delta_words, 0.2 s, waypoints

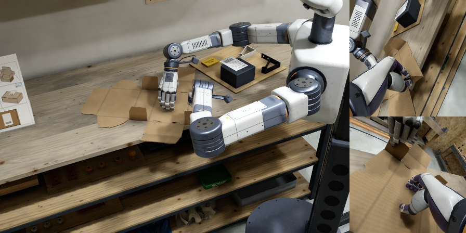R -44 1103 1543, 0 100 3, -20 3 -98, 53, tips 15 13 125, 21 82 125, 4 81 125, -12 81 122, -27 83 109. L 59 1068 1400, -21 98 2, -12 -1 -99, 0, tips 15 -38 124, 17 -50 125, 6 -44 64, -10 -41 58, -22 -40 52. Base. Camera 1121, -2 61 79, 100 3 0

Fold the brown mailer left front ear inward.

R down 16 away 1 tipaway 2 tipright 1 open 7t500500500i500511500m499502502r500500500 L left 15 up 10 away 2 tipnear 1 tipright 1 open 1t502482493i504519491m500499499r500499499l500500499 B500500500
